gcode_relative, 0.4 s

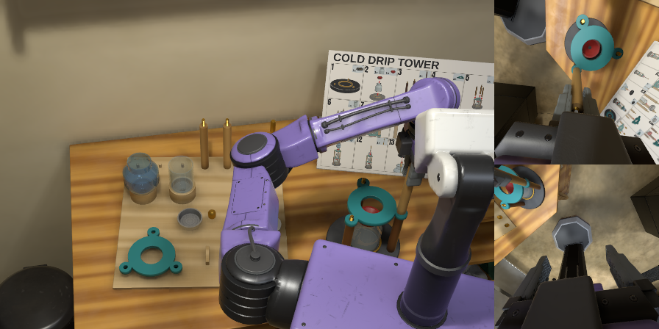R 342 -109 409, 0 0 -100, 0 -100 0, 94. L 507 31 278, 0 0 -100, 92 39 0, 19. Base. Camera -529 100 1377, 65 17 -74, 28 -96 2

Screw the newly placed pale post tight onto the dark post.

T2 G91 G1 X-0.3 Y0.1 Z-0.2 A-0.1 B0.1 C9.7 S33.8
